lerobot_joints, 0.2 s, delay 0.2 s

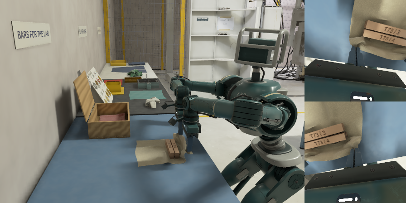R joints 94 23 -86 109 -85 94 -92, 380 -33 59, 1 0 -100, -2 -100 0, 2. L joints 113 44 -108 120 -77 80 -108, 379 150 59, 1 0 -100, -2 -100 0, 2. Torso joints 248. Base. Camera 633 1145 563, -9 -96 -28, -100 9 0
{"right_j1.pos": 93.7, "right_j2.pos": 22.7, "right_j3.pos": -85.8, "right_j4.pos": 109.4, "right_j5.pos": -85.3, "right_j6.pos": 94.3, "right_j7.pos": -91.8, "right_grip.pos": 2, "left_j1.pos": 113.0, "left_j2.pos": 43.6, "left_j3.pos": -107.6, "left_j4.pos": 120.1, "left_j5.pos": -76.6, "left_j6.pos": 80.4, "left_j7.pos": -108.2, "left_grip.pos": 2, "t1.pos": 247.9, "forward.pos": 0.0, "left.pos": 0.0, "turn_left.pos": 0.0}

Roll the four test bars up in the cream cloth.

{"right_j1.pos": 93.5, "right_j2.pos": 21.3, "right_j3.pos": -86.0, "right_j4.pos": 100.4, "right_j5.pos": -86.4, "right_j6.pos": 94.6, "right_j7.pos": -99.5, "right_grip.pos": 0, "left_j1.pos": 110.8, "left_j2.pos": 40.5, "left_j3.pos": -107.0, "left_j4.pos": 110.5, "left_j5.pos": -76.7, "left_j6.pos": 81.4, "left_j7.pos": -114.4, "left_grip.pos": 0, "t1.pos": 247.7, "forward.pos": -0.1, "left.pos": 0.0, "turn_left.pos": 0.0}
